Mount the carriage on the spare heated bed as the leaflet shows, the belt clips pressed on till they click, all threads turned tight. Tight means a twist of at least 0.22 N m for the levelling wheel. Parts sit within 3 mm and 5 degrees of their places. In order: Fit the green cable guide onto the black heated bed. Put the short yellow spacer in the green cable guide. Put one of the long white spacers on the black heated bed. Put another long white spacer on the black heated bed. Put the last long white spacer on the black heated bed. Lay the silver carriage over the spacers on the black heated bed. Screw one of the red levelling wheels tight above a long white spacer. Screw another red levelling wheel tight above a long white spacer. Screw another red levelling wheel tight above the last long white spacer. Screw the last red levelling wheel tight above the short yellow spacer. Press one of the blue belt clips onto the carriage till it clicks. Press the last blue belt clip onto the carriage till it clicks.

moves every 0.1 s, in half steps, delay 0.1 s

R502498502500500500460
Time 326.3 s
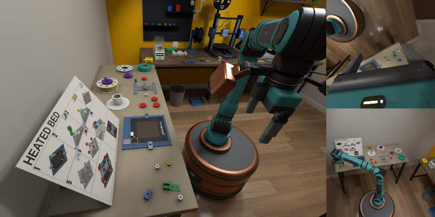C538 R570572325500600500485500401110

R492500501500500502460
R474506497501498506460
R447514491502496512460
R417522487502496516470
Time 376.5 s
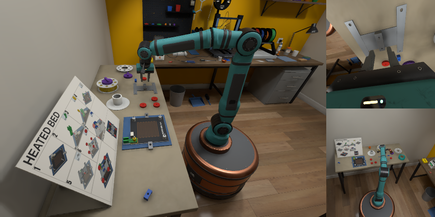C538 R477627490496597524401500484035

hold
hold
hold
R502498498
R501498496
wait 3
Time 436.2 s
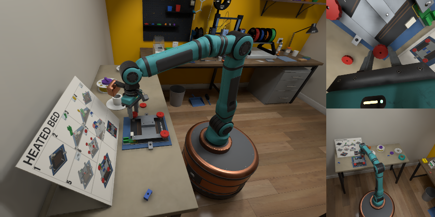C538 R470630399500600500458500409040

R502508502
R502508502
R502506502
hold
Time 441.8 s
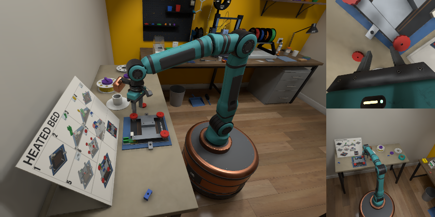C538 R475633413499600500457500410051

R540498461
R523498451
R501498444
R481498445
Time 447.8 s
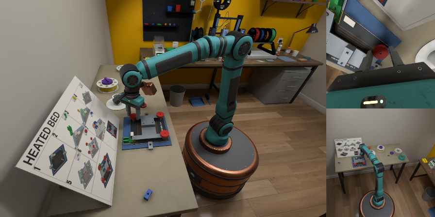C538 R470633399500600500413500549047

R502498500500400502500
R504498501500430502500
R504496501
hold
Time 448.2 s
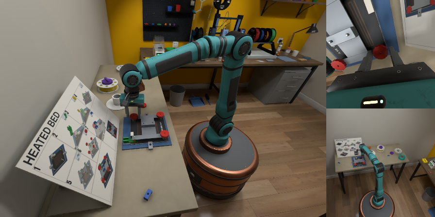C538 R470633399500600500400500492047

R502496502500498500489
hold
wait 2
R502498502500502500493
R502498502500512500504
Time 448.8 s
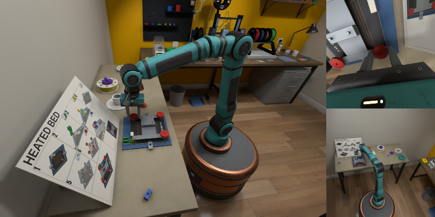C538 R470633399500600500401500489041

R502498502500524500500
R502498502500536500500
R502498502500540500500
R502498502500540500500
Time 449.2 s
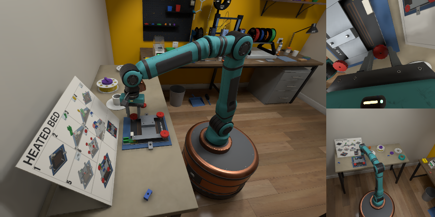C538 R470633399500600500400500499041

R502498502500538500500
R502498502500528500500
hold
R502498502500508500500
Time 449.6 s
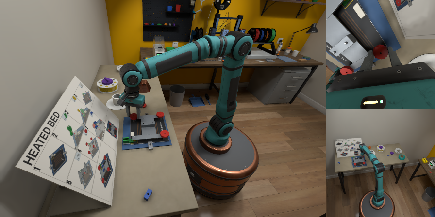C538 R470633399500600500402500520041

hold
hold
hold
R502498502500502500510
R502498502500502500508
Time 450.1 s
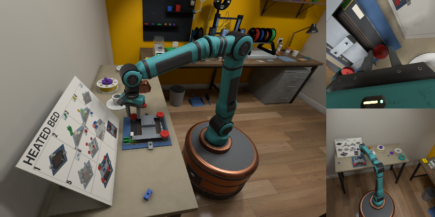C538 R470633399500600500402500522041

hold
hold
R504484503
R503460504500496500500
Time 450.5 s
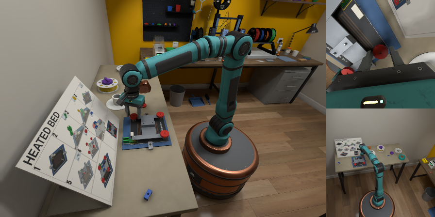C538 R470633399500600500403500523049

R507442521500484502506
R514438548500466500500
R520452575500448500500
R526472592500434500500
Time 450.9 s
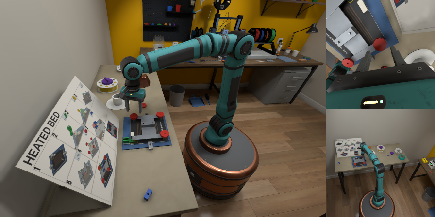C538 R471625403500600500401500512055

R529486601500426502500
R530496605502424502500
R528498605502424502500
R527504600502428500500
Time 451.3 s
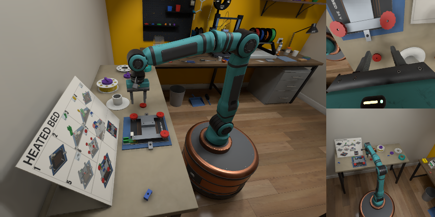C538 R475623417500600499403500476055

R523514586502438500500
R520534565502454500500
R513540540500472500500
R508538519500486500500
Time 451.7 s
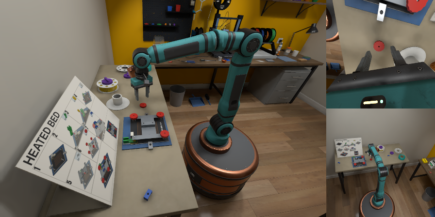C538 R478627433500600500420500441055

R503524508
hold
hold
hold
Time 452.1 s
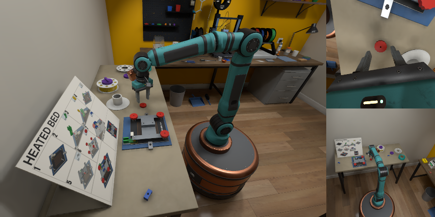C538 R479631435500600500422500437055

R502498500
hold
R502502500
R502520502
R502540502
R499552504500498500500
R502550502
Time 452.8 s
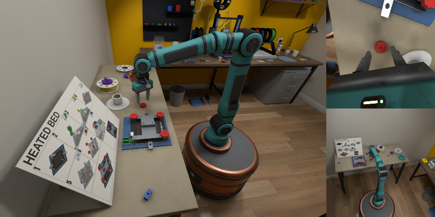C538 R479634435500600500422500438055

R502534502
R502518500500500500479
hold
hold
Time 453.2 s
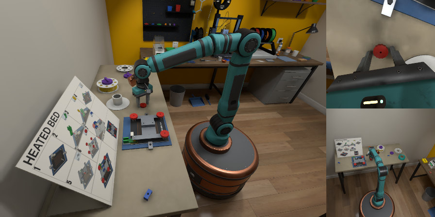C538 R479641435500600500422500437042

hold
R502496500
R502480500
R502456498500500502490
R502428488
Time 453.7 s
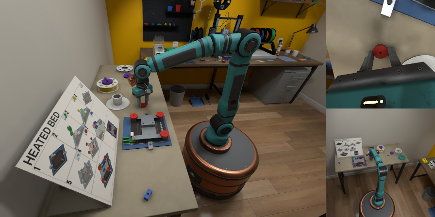C538 R478640435500600500422500437040

R502414472
R498416439500498500500
R496432407
R495456374500496498500
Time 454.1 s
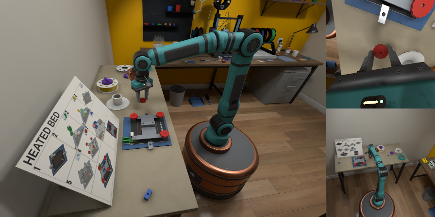C538 R478627429499600500423499437040

R495478356
R494490346498496500500
R495496344498496500500
R495496342
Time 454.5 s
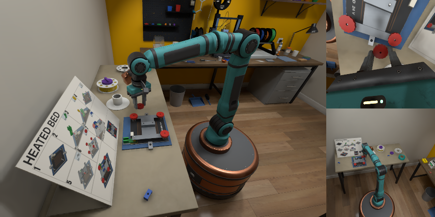C538 R477623406500600501424500435040

R493498342498496500500
R494498346
R495500354498496500500
R496512378
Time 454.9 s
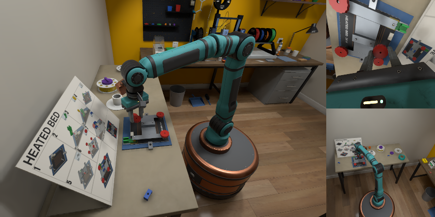C538 R476623380500600501425500434040

R498526409
R499534445
R501532474
R501522492
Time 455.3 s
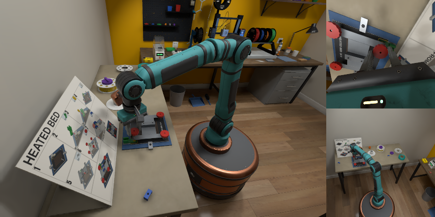C538 R476626366500600501426500433040

R502512500
R502504502
hold
hold
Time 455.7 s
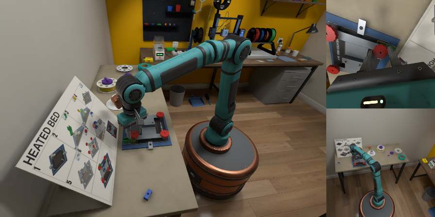C538 R476630365500600500426500433040

R502498500
R502500500500498502500
R502504502
R502506502
R502508502
R502510502500500500500
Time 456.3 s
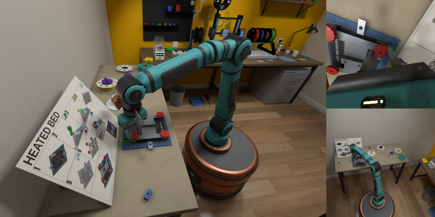C538 R476630365499600500426500433040

R502510500
R502508502
hold
R502496502
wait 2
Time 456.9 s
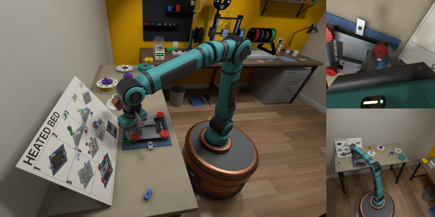C538 R476632365500600500426500432040

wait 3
R502496502500530500506
R502496502500564500500
R502496502500592500500
R502496502500606500500
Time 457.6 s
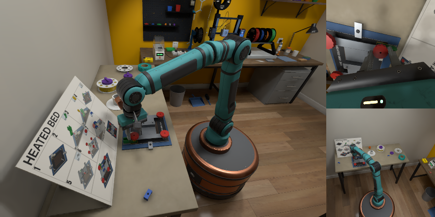C538 R476632365500600500414500449040

R502496502500612500500
R502496502500614500500
R502496502500610500500
R504496503500600500512
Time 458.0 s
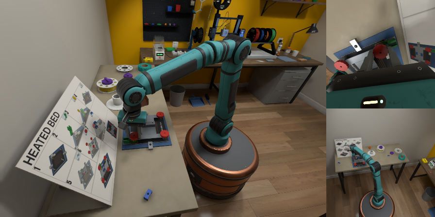C538 R476632365500600500400500501040

R517498512500570500500
R531498522
R545498524
R552498517
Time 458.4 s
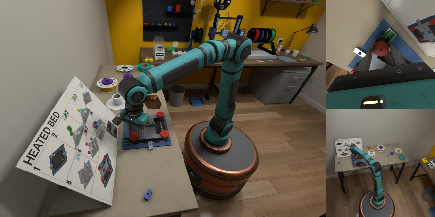C538 R478632367500600500411500546052

R552498501500500500500
R554498485
R545498468
R532498458
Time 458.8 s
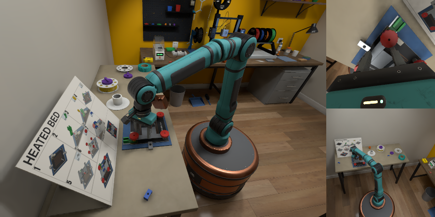C538 R487632368500600501412499547053

R513498451
R495498447
R481498449
R472498454
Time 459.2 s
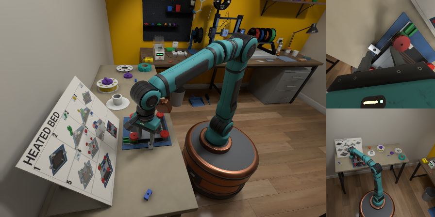C538 R490632361500600501412500547052

R462498467
R454498482
R447498501
R447498519
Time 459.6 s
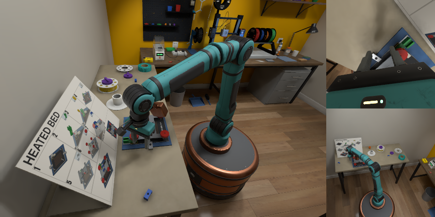C538 R483632353501600500411500546051

R457498535
R470498544
R489498555
R508498558
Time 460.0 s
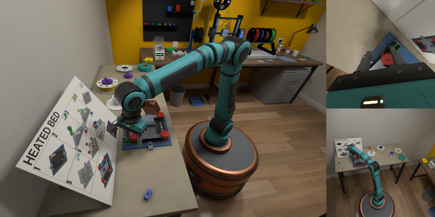C538 R476632358500600499411500545053

R523498554
R530498548
R538498535
R547500522
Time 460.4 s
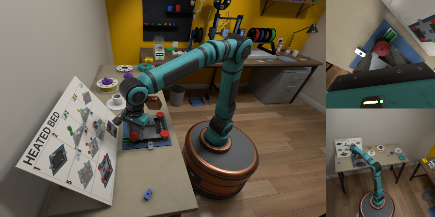C538 R479632367500600500411500546053

R554498503
R554498485
R545498468
R532498456
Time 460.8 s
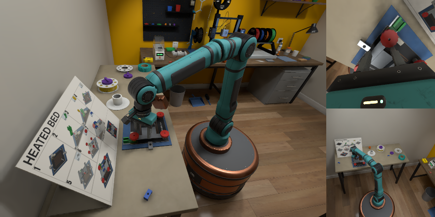C538 R486633368500600501412499547053

R513498451
R495498447
R479498449
R470498454
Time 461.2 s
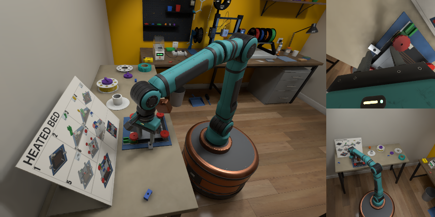C538 R489633360500600501411500547051

R462498467
R454498482
R448498499
R447498517
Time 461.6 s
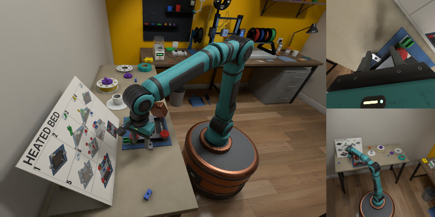C538 R483633354501600500411500546051

R457498533
R470500546
R489500555
R508500558
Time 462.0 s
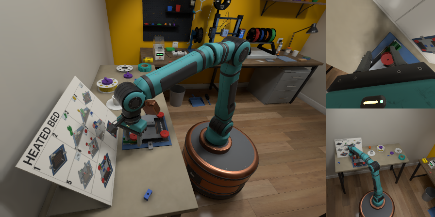C538 R476633357500600499411500545053

R523498552
R530498546
R540496536
R547498522
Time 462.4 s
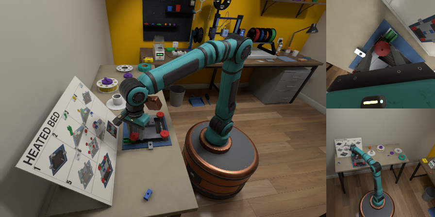C538 R479633367500600500411500546053

R554498503
R552498485
R543498467
R532498458
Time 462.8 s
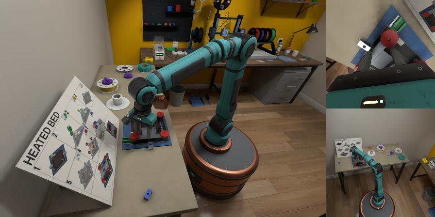C538 R487633368500600501411500547053

R513498449
R497498445
R481498445
R473498448
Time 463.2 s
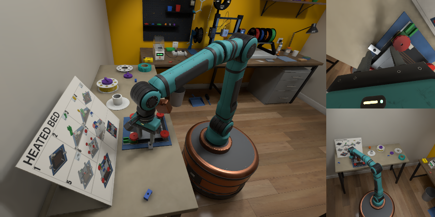C538 R490633361500600501412500547052

R461498458
R451498473
R444498495
R446498515
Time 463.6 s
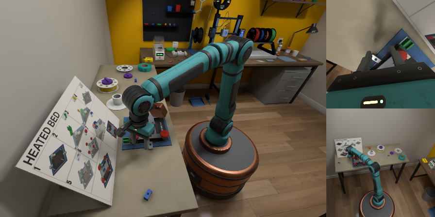C538 R483633353500600501411500546052

R455496534
R467496550
R486496559
R503496557
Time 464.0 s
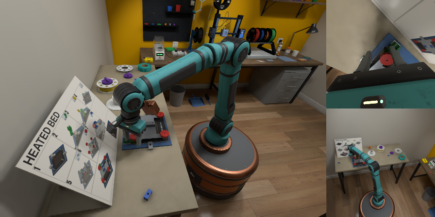C538 R475633358500600500411500546052

R511496542
hold
hold
hold
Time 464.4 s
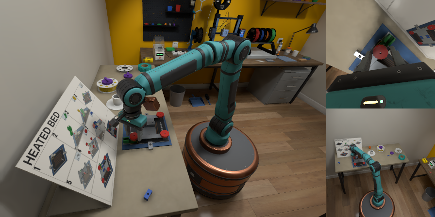C538 R476633365500600500411500546052

hold
R502498502500464500495
R502498502500428500500
R502498500500394500500
R502496500500380500500
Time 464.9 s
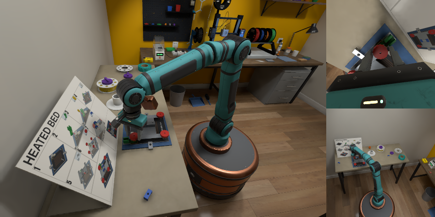C538 R476633365500600500405500532047

R502496500500372502500
R502496502500370502500
R504498503500374502500
R504498503500392500500
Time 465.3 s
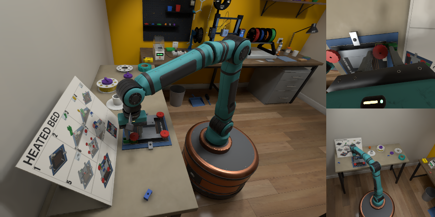C538 R476633365500600500407500463047

R502498500500454500500
R502496500500524500491
R502496500500582502500
R502496502500610502500
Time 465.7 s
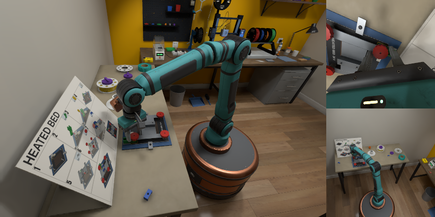C538 R476633365500600500430500429047

R502496502500622502496
R502496502500624500496
R502496502500626500500
R502496502500624500500
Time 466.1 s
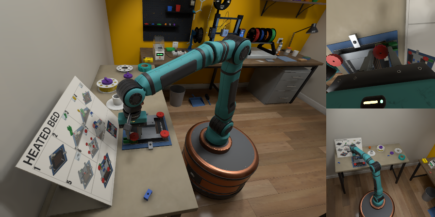C538 R476633365500600500401500490040

R502496500500620500500
R502496500500608500500
R502496500500574500500
R502496502500540500500
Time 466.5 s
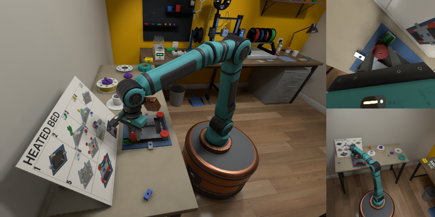C538 R476633365500600500417500555040

hold
hold
hold
hold
